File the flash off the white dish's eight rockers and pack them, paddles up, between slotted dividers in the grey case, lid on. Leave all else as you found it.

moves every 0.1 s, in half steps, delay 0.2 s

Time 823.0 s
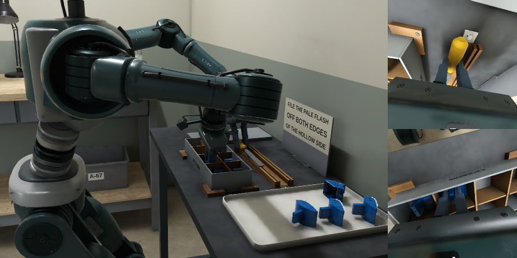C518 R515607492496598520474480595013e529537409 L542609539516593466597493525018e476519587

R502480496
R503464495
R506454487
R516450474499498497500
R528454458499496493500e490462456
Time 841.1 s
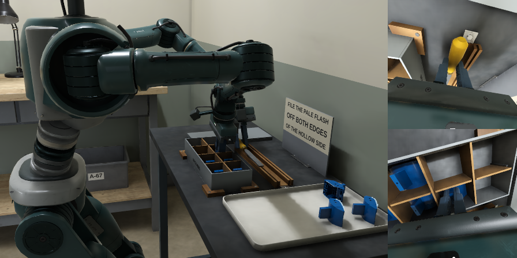C518 R523607513496598519474481595017e530526433 L542609539516593466597493525018e476518587

R500498500
R501490498
R502480496
R505466494
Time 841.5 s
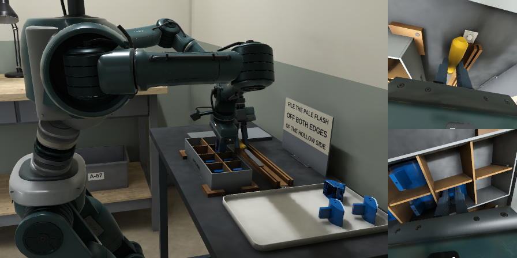C518 R523606513496598519474481595013e530526432 L542609539516593466597493525018e476518587

R509454486498500499500
R518450471497502497500
R529456452498502495500
R543470432497504492500
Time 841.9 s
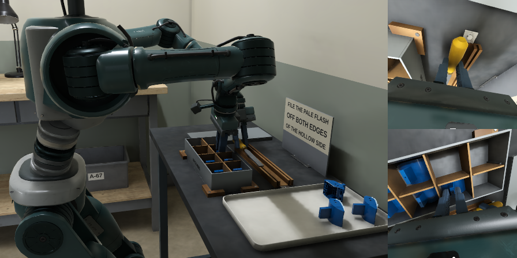C518 R524599511497598519474481595013e530521428 L542609539516593466597493525018e476518587

R553484414496506489500
R560496402495506487500
R564504400495506487500e484486415
R566508396495506487500e479490417
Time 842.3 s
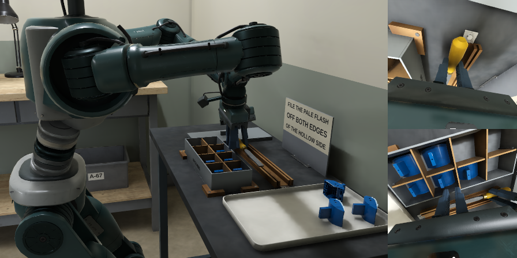C518 R534593495504598517476485596013e529517412 L542609539516593466597493525018e476518587

R566506394493508486511e475492420
R566506396493508486500 L500508500
R568506395493506486500
R566508394493506486500 L500510500
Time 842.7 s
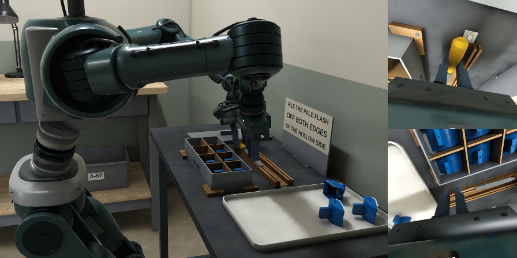C518 R547594473515598513480490597019e524515395 L542609539516593466597493525018e476519587

R566506394493506486500
R566506396493508486500e465502442
R564506400492508488500
R556506411494506489500
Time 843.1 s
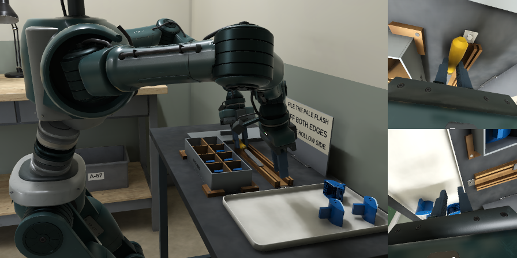C518 R561595451525597508483496599024e517517381 L542609539516593466597493525018e476519587

R547508427495504491500
R532508449496504494500
R521504470497502497500
R511502485 L500508500
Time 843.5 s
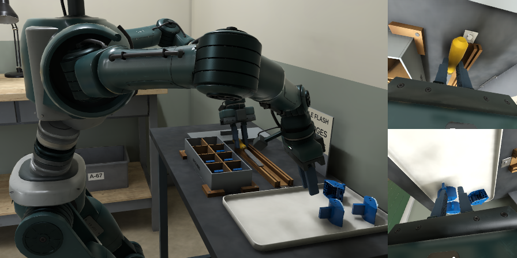C518 R571596433532595504487501599024e513519374 L542609539516593466597493525018e476519587

R504502495
L500510500
hold
R500502500500500500495
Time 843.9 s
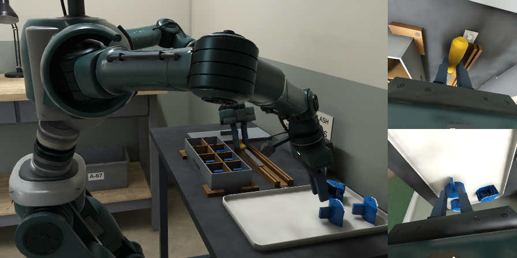C518 R573596431533594503488501599024e512519373 L542609539516593466597493525018e476519587

R502508501
R504518502
R508530502
R511540501
R513544501 L500508500
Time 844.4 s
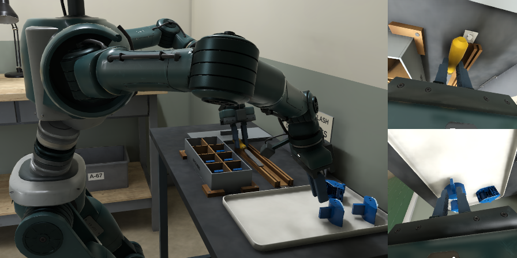C518 R574599431533594503488501599019e513520374 L542609539516593466597493525018e476519587

R512542503
R510532502
R507522499
R504510500
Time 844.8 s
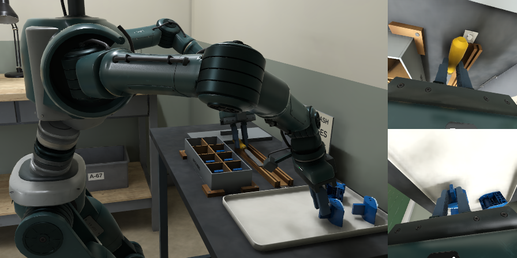C518 R576607431533594502488502599019e516524377 L542609539516593466597493525018e476518587

R502504501
hold
R502500501500500500481 L500510500
hold
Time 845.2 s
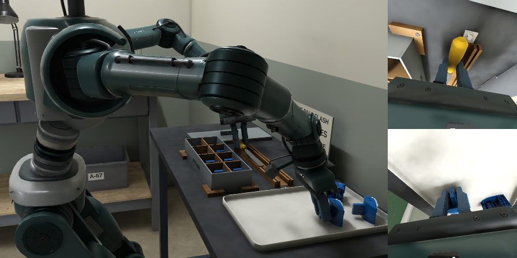C518 R577609431533594503488502599019e516524378 L542609539516593466597493525018e476518587

hold
hold
hold
hold
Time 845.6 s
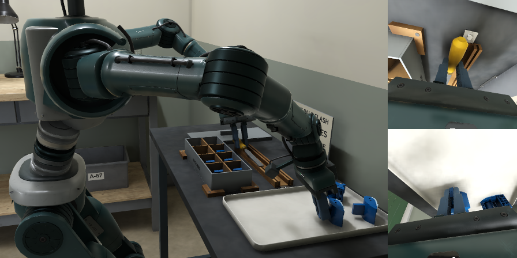C518 R577609431533594503488502599007e516524378 L542609539516593466597493525018e476519587

R500490500
R499478502e498486499
R497464512501504507500
R491458524504510515500 L500508500
R484458545507522528500
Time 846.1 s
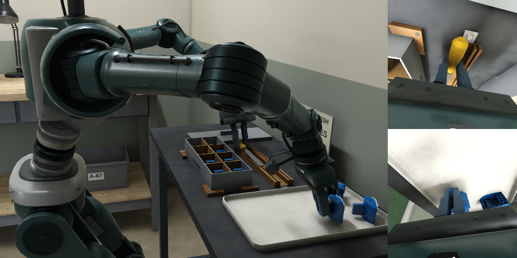C518 R576606431533594502488501599007e516523377 L542609539516593466597493525018e476519587

R475464568510530540500 L500510500
R465476594515538553500
R460486611522546563500
R459492618530550564500
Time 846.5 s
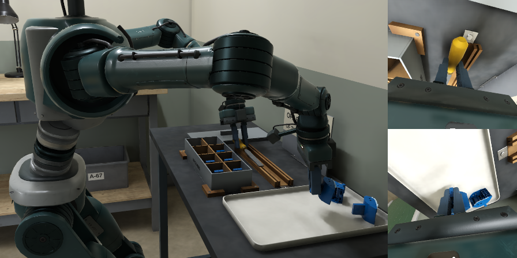C518 R571597445506600506510493599007e522520387 L542609539516593466597493525018e476519587

R458494619536550561500e525538556
R458494619544550558500e515546535 L500508500
R463492619547552555500
R464494616552552550500
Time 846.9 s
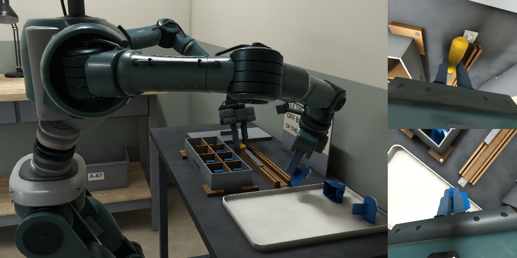C518 R562595470470589535549483585007e527527400 L542609539516593466597493525018e476518587

R464494616557552544500
R467496606558550536500
R470500598556548530500
R477506579549540523500e475580488
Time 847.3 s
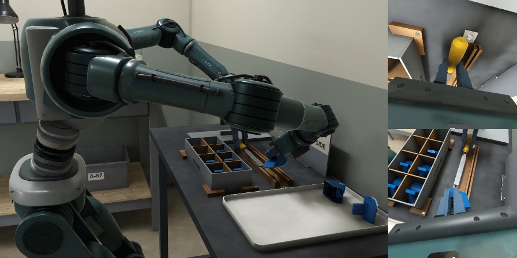C518 R554594494466556576582478553007e526543398 L542609539516593466597493525018e476518587

R484512559539530516500
R491514533523520508500
R494514517511510505500
R497508505
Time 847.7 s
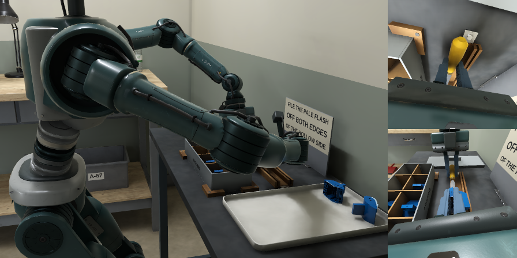C518 R550596508479528594594478527007e521557397 L542609539516593466597493525018e476518587

hold
L500510500
hold
R502502501
R502506501
R502510501501500498500
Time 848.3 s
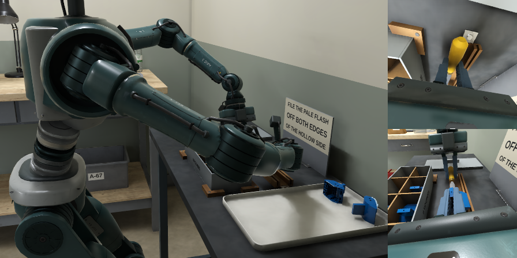C518 R549597508480526594594478526007e520559398 L542609539516593466597493525018e476519587

R500512500
R500512500 L500508500
R502512501
R502502501
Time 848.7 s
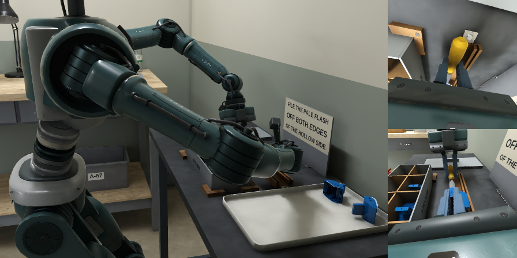C518 R549599508480526595594477526007e520560398 L542609539516593466597493525018e476519587

hold
hold
hold
hold
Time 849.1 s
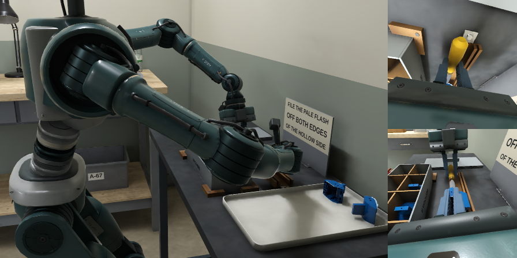C518 R549599508480526595594477526007e520560398 L542609539516593466597493525018e476519587

hold
R502500501500500500514 L500510500
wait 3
R500502500496502500500
R500502500487504499500
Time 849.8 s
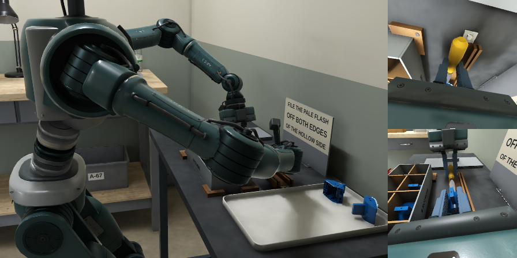C518 R550599508480526595594477526021e520560398 L542609539516593466597493525018e476519587

R500502500476506495500
R502502501459508490500
R503502499442512487500
R503502499437514484500e542338552
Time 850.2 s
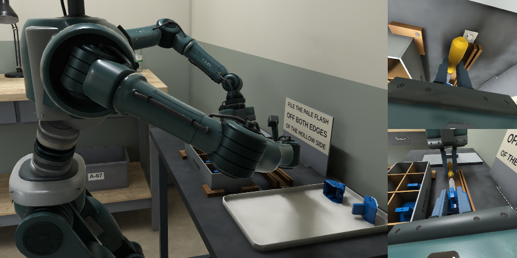C518 R549599508484538591594478525021e523550398 L542609539516593466597493525018e476519587

R502506496437514484500e528342583
R500508496432516484500e509334623
R504508491424518483500e489348647
R509508491424518483500e478400639 L498508499
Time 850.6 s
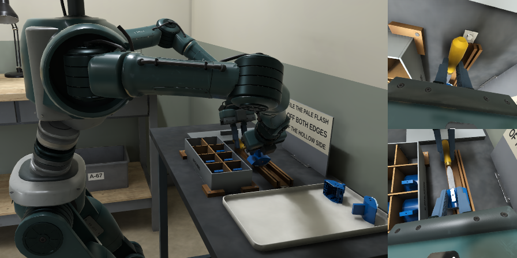C518 R550600508500575566594478526021e529517414 L542609539516593466597493525018e476519587

R511508490431518483500e479458612
R508504493447514486500e487494580 L500510500
R503500497463510490479e494510550
R501502498480506495500
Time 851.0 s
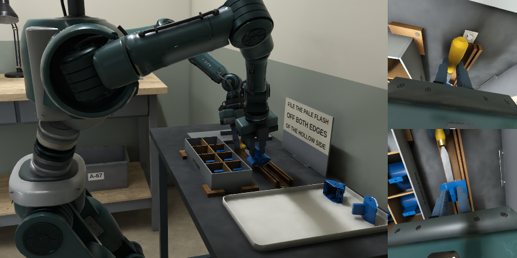C518 R552600506517596521594478524021e526504438 L542609539516593466597493525018e476518586

Re504514506
hold
hold
hold
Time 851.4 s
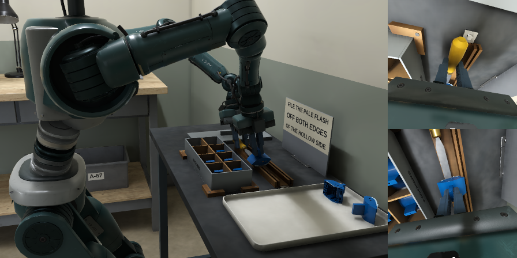C518 R552600506521597508594477524007e526506440 L542609539516593466597493525018e476518586

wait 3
R500504500
hold
hold
R499504511500500500500
R499504535501500498500
R499506559
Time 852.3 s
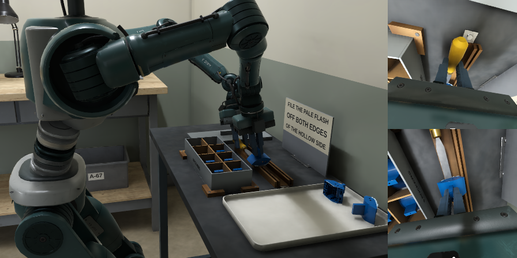C518 R552600506521597509594477524007e526506440 L542609539516593467597493525018e476518586

R499506568502500496500
R502506549
R509506504503500497500
R518508462503500497500
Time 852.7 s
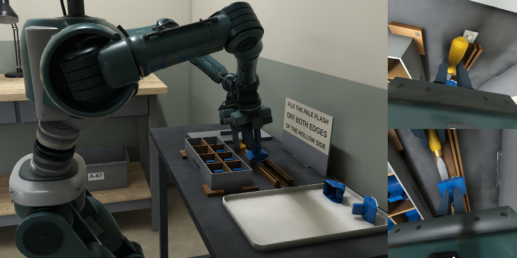C518 R552600516523597509594475523007e524509449 L542609539516593467597493525018e477519586

R523508436502500496500
R516508450
R503506499
R492506542497500501500
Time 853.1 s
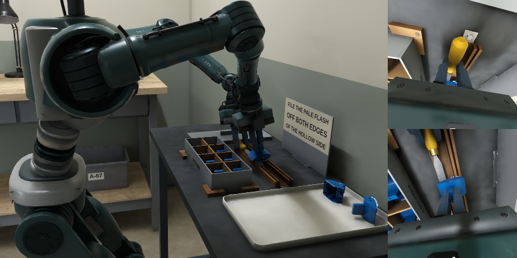C518 R554600509525596511593473523007e526507442 L542609539516593466597493525018e476519587

R485504566498500504500
R485506546500500504500
R494506499
R500508458501500503500
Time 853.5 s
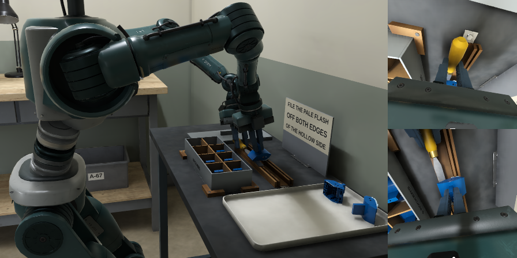C518 R553600517524597509594474523007e524510449 L542609539516593466597493525018e477519586

R504510434498500504500
R503508446498500504500
R492506494498500504500
R481506537
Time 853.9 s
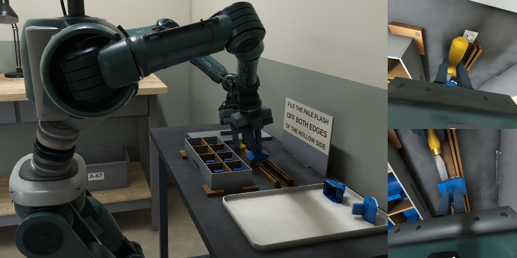C518 R552600509523597510594475524007e526508441 L542609539516593466597493525018e476519587

R472504562
R476504546500500504500
R493506501499500513500
R508506458496498518500
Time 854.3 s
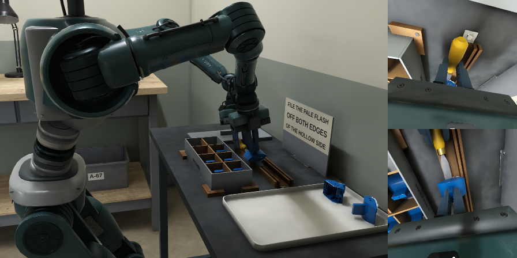C518 R548600516522597509594477523007e524509448 L542609539516593466597493525018e477519586

R515508434493498519500
R514508451494500522500
R503506499491500529500
R494506541489500534500
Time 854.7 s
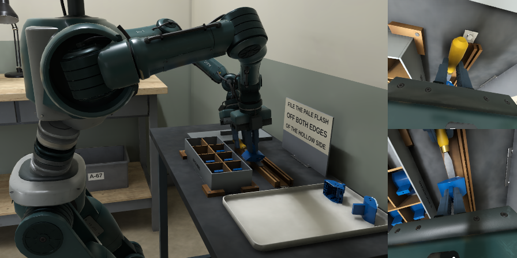C518 R549600508510599507596488525007e527512440 L542609539516593466597493525018e476519587

R485506566491498538500
R488510550492498536500
R497512503496498529500
R506514463496498522500
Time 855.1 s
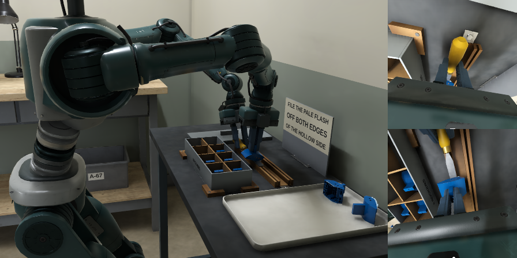C518 R548599515486599499596514524007e525524453 L542609539516593467597493525018e477519586

R513512438495498520500
R513512449494500517500
R504510495494500513500
R491508540494500508500
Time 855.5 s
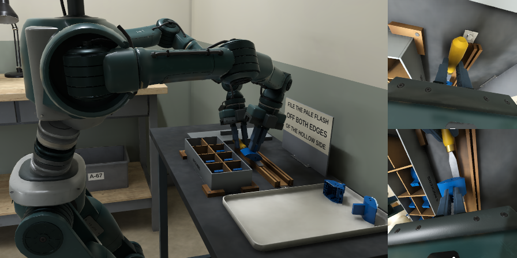C518 R549599508470595497592530525007e526528449 L542609539516593466597493525018e476519587

R485508566497498505500
R487508551
R498508504503500499500
R509510462503500493500
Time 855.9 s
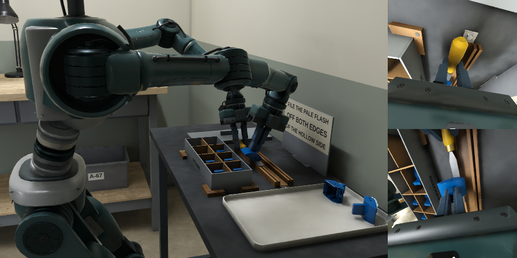C518 R548599515464593494590536524007e519534464 L542609539516593466597493525018e477519586

R516508437502502492500
R516508441501502494500
R510506465
hold
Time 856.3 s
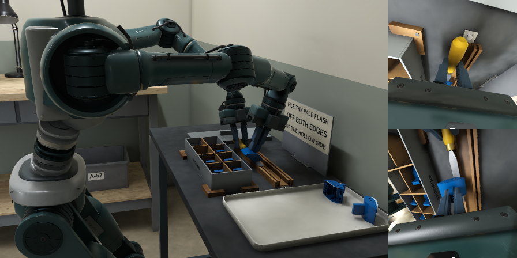C518 R549599508468595496592532524007e526528449 L542609539516593466597493525018e476519587

R503504499
hold
hold
R500492500501498498500
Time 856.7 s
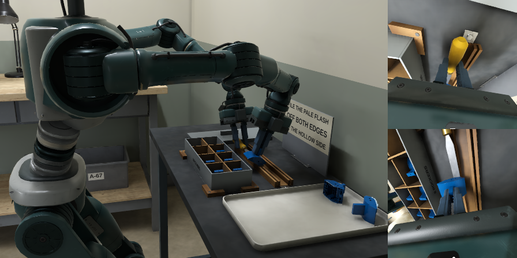C518 R550600506469595496592531524007e527528448 L542609539516593466597493525018e476519586

R496480498502492496500
R487466500503480493500
R472460503502468490500 L500508500
R456462504507450485500
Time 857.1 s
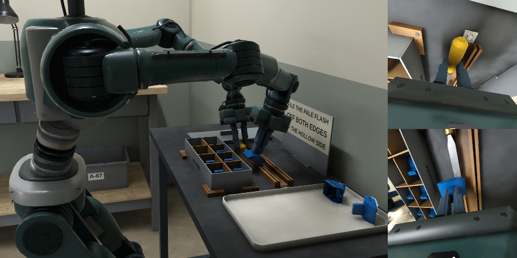C518 R549597505471596495591529528007e527524446 L542609539516593466597493525018e476519587

R444470507510434483500 L500510500
R435482507515424481500
R432492508517420482500
R429498507521418483500e499468473
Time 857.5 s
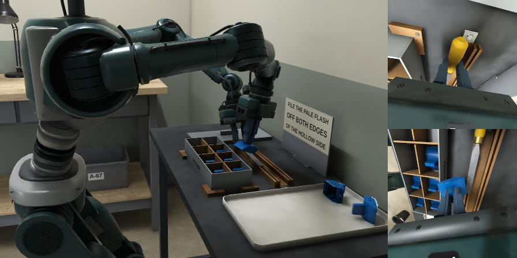C518 R540590506485598492576517563007e528515441 L542609539516593466597493525018e476519586

R428498509524418487500
R430500509525418489500
R432502508526422492500
R441504508524432496500
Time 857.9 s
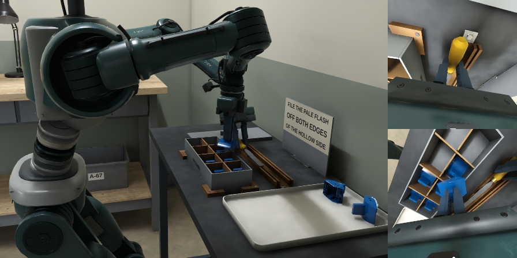C518 R525589508499600502528498596007e528510435 L542609539516593466597493525018e477518586

R454504505518444499500
R470506504511462501500
R481506502506478501500
R492504503504490500500
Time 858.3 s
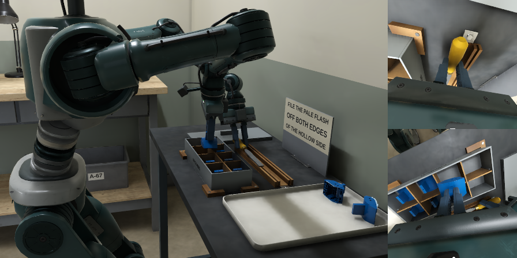C518 R513590509497599516481484597007e529513431 L542609539516593466597493525018e477518586

R497502501
hold
hold
R500508500
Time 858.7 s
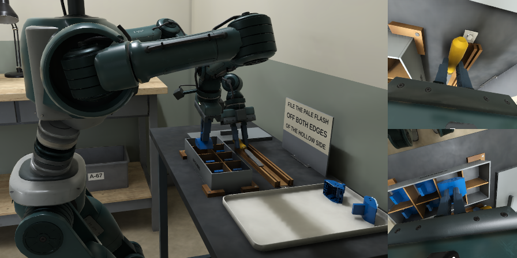C518 R512591510496598518474481595007e529513430 L542609539516593466597493525018e477518586

R497514501502500501500
R496528500
R496540498e502514505
R497548501e502516510
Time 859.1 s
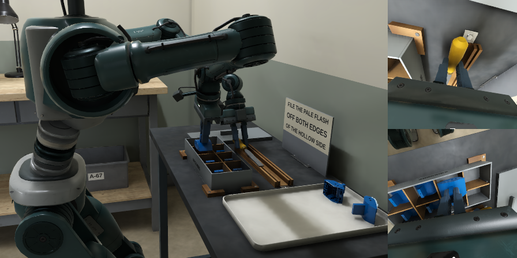C518 R511594509496598519474481595007e529515430 L542609539516593466597493525018e477518586

R499550502 L500508500
R502544501
R500534500
R500522500
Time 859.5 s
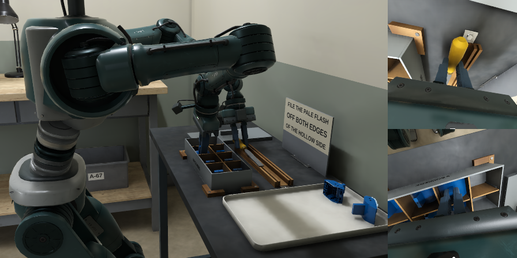C518 R511604509496598519474481595007e530519433 L542609539516593466597493525018e476518587

R500512500
R502506501
hold
L500510500
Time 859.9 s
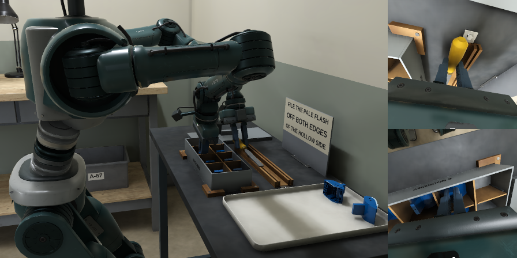C518 R511606510496598519474481595007e530521433 L542609539516593466597493525018e476518586

hold
R500504500500500500510
R500504500500500500507
R500502500
hold
R503498499
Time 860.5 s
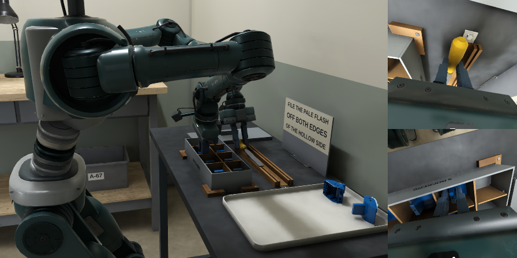C518 R511607510497598519474481595016e530521434 L542609539516593466597493525018e476519586

R503490499
R503480497
R505466494
R510454487
